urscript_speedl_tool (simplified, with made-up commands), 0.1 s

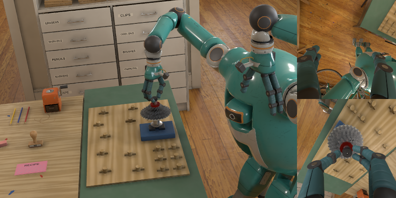R -39 898 1700, -4 100 -5, -70 -6 -71, 28, tips 0 -23 145, 12 22 147, -12 22 146. L 269 622 1127, 0 100 0, -42 0 91, 126, tips 0 75 145, 12 -74 147, -12 -74 147. Base. Camera 1092, -3 47 88, 100 7 0

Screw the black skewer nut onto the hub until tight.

right: speedl(in_tool([-0.008, 0.004, -0.001, -0.07, 0.09, -2.11]), a=5)
right: rq_move(198)
right: set_thumb([0.000, 0.000, 0.000])
right: set_index([0.000, 0.000, 0.000])
right: set_middle([0.000, 0.000, 0.000])
left: speedl(in_tool([0.000, 0.000, 0.000, 0.00, 0.00, 0.00]), a=5)
left: rq_move(0)
left: set_thumb([0.000, 0.000, 0.000])
left: set_index([0.000, 0.000, 0.000])
left: set_middle([0.000, 0.000, 0.000])
set_base([0.000, 0.000, 0.00])
